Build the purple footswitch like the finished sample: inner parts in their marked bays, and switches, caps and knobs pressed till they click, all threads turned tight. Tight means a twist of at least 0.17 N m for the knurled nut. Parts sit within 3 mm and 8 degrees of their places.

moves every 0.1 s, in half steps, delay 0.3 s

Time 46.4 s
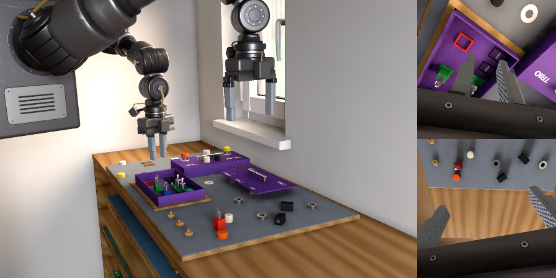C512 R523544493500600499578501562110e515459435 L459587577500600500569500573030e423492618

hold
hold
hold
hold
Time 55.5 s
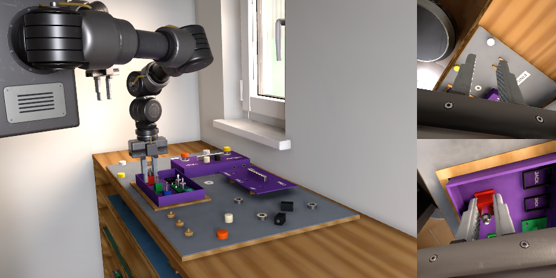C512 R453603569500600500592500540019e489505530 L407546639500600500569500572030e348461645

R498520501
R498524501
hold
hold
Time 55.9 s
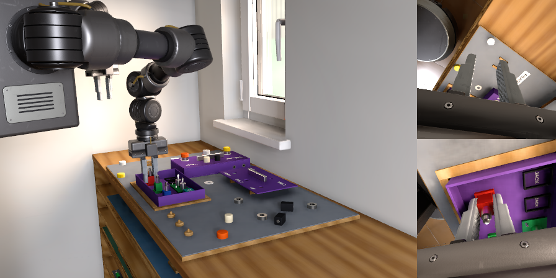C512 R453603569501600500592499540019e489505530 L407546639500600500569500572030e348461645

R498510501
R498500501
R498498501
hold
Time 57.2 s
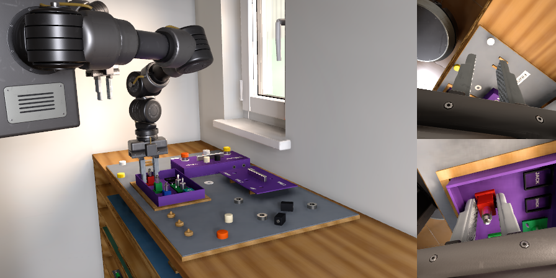C512 R453603570500600500592500540029e489505530 L407546639500600500569500572030e348461645

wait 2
R500484500
R502464499
R505434497500504500500
R512416489500512500500
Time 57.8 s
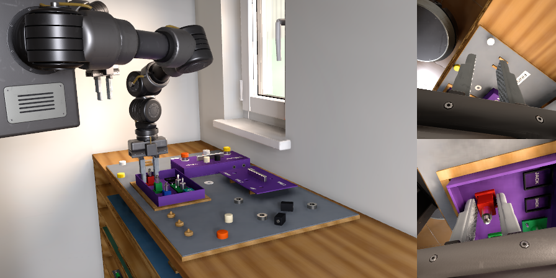C512 R453603570500600500592500540028e489505530 L407546639500600500569500572030e348461645

R550432467500536500500e545430458
R589470442500560500506e570452430
R612492426499574503500e585482407
R616498424499576503500e583500399
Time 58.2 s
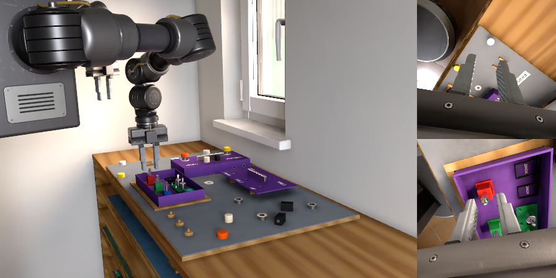C512 R454590569501600500593499536028e492497529 L407546639500600500569500572030e348461645

R614502425498576501500e575506397
R612502426499576498500e562506400
R612500426499576498500e554504397
R612500426500576500500e548502394
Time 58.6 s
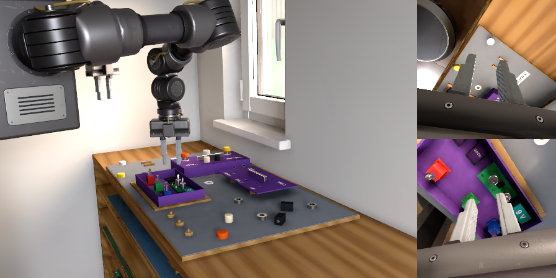C512 R474586556500600500599500490028e507491512 L407546639500600500569500572030e348461644

R613502423500578500500
R616500424500578500500
R612502426499576498500
R612500426499576498500
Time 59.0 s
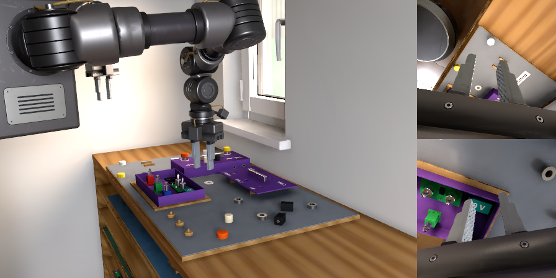C512 R497586541500600500580500440034e519492490 L407546639500600500569500572030e348461645

R612500426500576500500
R610500427500574500500
R603504434499568498500
R587512443499560498500
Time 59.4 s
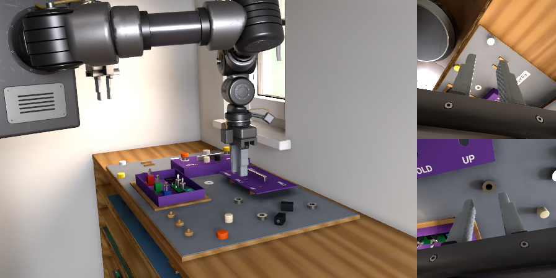C512 R521587526500600500536500407034e525493470 L407546639500600500569500572030e348461645

R560518461500544500500e502510480
R534522478500528500500 Le499502498
R512514493499512498500e501504502
Re499500503
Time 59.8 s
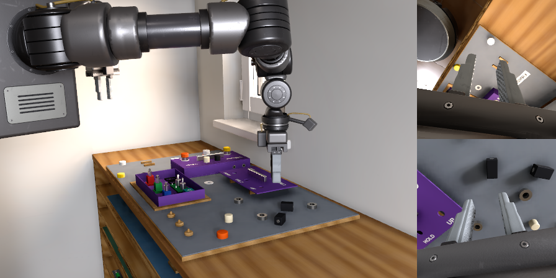C512 R542588512500600500488500401034e526496458 L407546639500600500569500572030e348461645

hold
R498500501500500500500
hold
R500508500
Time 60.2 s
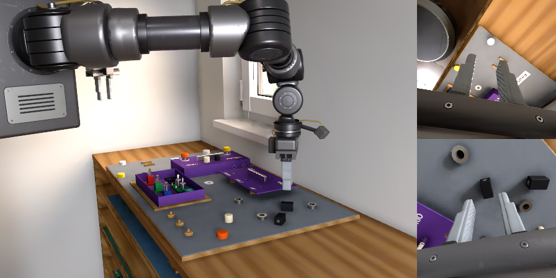C512 R547591509500600500475500403034e526497458 L407546639500600500569500572030e348461645

R500520500
R499534498
R501544497
R501548497
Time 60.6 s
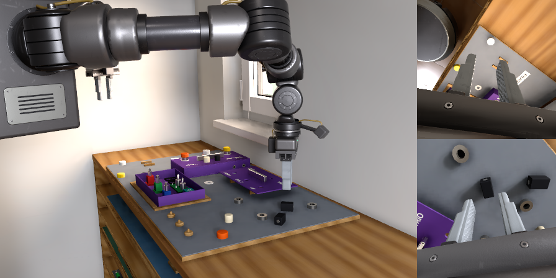C512 R547591509500600500474500403034e526497458 L407546639500600500569500572030e348461645

R502542499
R500532500
R500520500
R500510500
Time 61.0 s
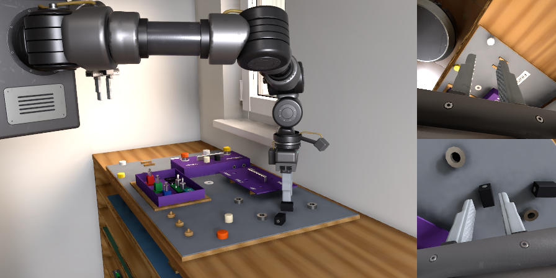C512 R547599509500600500475500403034e526502459 L407546639500600500569500572030e348461645

hold
hold
R498500501500500500466
hold
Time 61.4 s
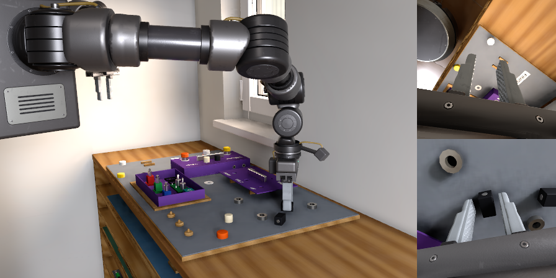C512 R547604509500600500474500403034e525506460 L407546639500600500569500572030e348461645

hold
hold
hold
hold
hold
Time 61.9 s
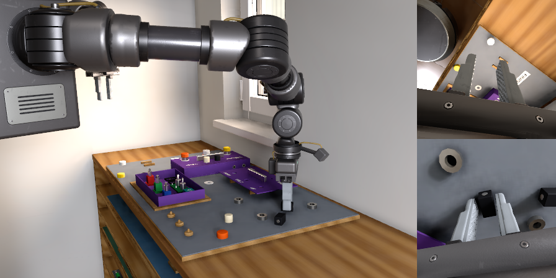C512 R547604509500600500474500403019e525506460 L407546639500600500569500572030e348461645

hold
R500484500
R497466502500498500500
R479446519500492500500
R454440540500486500500
R426454568500480500500
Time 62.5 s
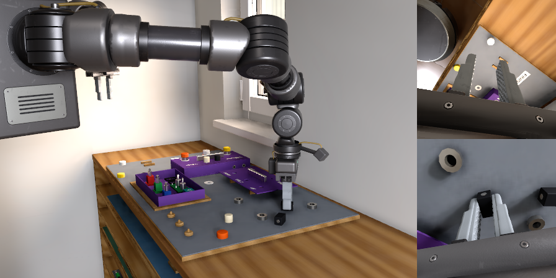C512 R547604509500600500475500403017e525505460 L407546639500600500569500572030e348461645

R407478583498476501500e494486566 Le502500499
R401494592498476501500e488494583
R397498594501476502500e487502586
R398500591501476502500e480506590
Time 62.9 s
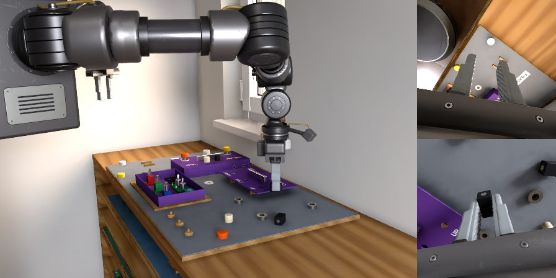C512 R538593517500600500483500401017e526499463 L407546639500600500569500572030e348461645

R396500592501476502500e475500600
R396500592500476500500e462484610
R398500591500476500500e456484608
R399500593500476500500e450496605
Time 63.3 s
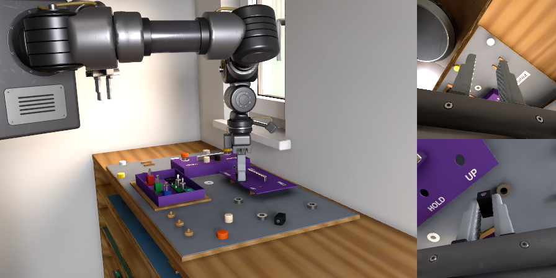C512 R517592536500600500501500400017e523499480 L407546639500600500569500572030e348461644

R400500590500478500500e443506602
R400500590503476501500e432504599
R401498589503476501500 Le501498502
R406504584500478500500
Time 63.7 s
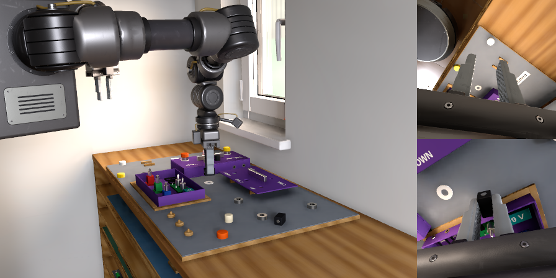C512 R496592555500600499518500402017e513497503 L407546639500600500569500572030e348461644

R416508574500482500500
R443508554502486499500
R469516527502492499500
R491512508501496502500
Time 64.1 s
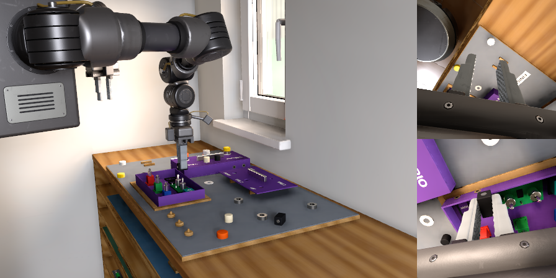C512 R475593572500600500534500406017e498499522 L407547639500600500569500572030e348461645

R498506501
R502500499500500500500
R500500500
hold
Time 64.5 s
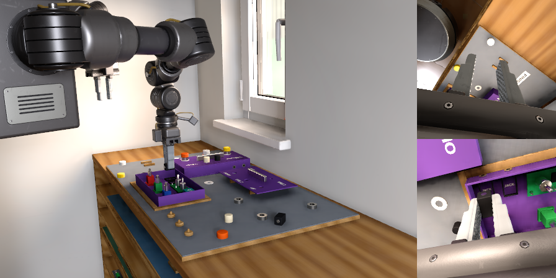C512 R467595580500600500540500409017e490501530 L407546639500600500569500572030e348461645

R502506499506500499500
R506518499520502498500
R506528499522502499500
R503528498515502498500
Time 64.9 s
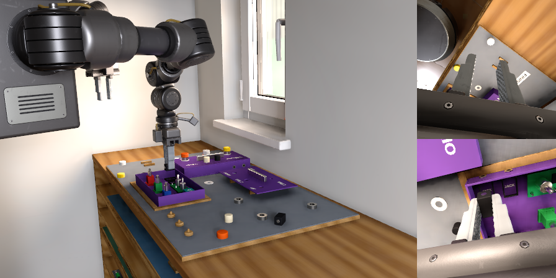C512 R467595580500600500540500409017e490501530 L407546639500600500569500572030e348461645

R500522500
R498514501503500498500
R497508499500500500500
R499504494498500501500
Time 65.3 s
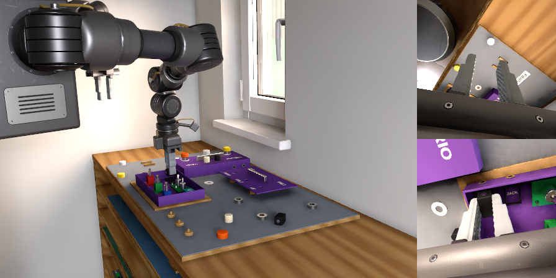C512 R468600580501599512539510409017e495505525 L407546639500600500569500572030e348461645

R500504493491500501500
R501510497479500503500
R500510500477500504500
R500512500485500502500
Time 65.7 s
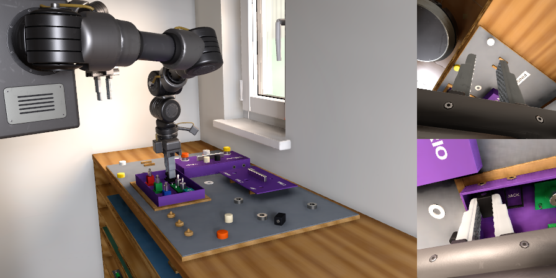C512 R468602580502599512539511409017e495507525 L407546639500600500569500572030e348461645

hold
hold
hold
R500500500
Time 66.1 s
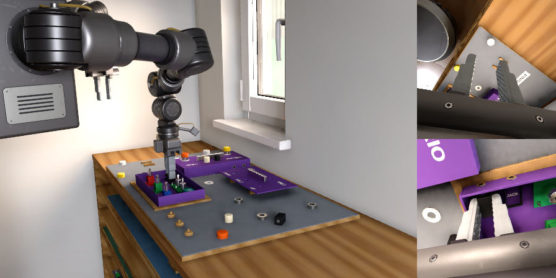C512 R467603580500600500539500408017e489507530 L406546639500600500569500572030e348461645

hold
hold
hold
R500500500500500500510
